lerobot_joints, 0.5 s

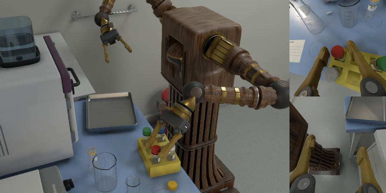R joints 148 37 20 120 20 -42 93, 379 -108 115, -10 82 -57, 93 -13 -35, 100. L joints 122 94 64 115 -124 -59 -132, 487 535 92, 72 24 -65, 32 -95 0, 44. Torso joints 337. Camera 833 1235 763, -34 -78 -53, -92 40 1
{"right_j1.pos": 147.9, "right_j2.pos": 37.0, "right_j3.pos": 19.6, "right_j4.pos": 119.7, "right_j5.pos": 20.5, "right_j6.pos": -42.4, "right_j7.pos": 92.8, "right_grip.pos": 100, "left_j1.pos": 122.3, "left_j2.pos": 94.1, "left_j3.pos": 64.3, "left_j4.pos": 114.6, "left_j5.pos": -124.4, "left_j6.pos": -58.8, "left_j7.pos": -131.9, "left_grip.pos": 44, "t1.pos": 337.0}

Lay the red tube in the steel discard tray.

{"right_j1.pos": 147.9, "right_j2.pos": 37.0, "right_j3.pos": 19.6, "right_j4.pos": 119.7, "right_j5.pos": 20.5, "right_j6.pos": -42.4, "right_j7.pos": 92.8, "right_grip.pos": 100, "left_j1.pos": 122.1, "left_j2.pos": 94.1, "left_j3.pos": 64.1, "left_j4.pos": 114.5, "left_j5.pos": -124.8, "left_j6.pos": -58.5, "left_j7.pos": -131.6, "left_grip.pos": 4, "t1.pos": 337.0}
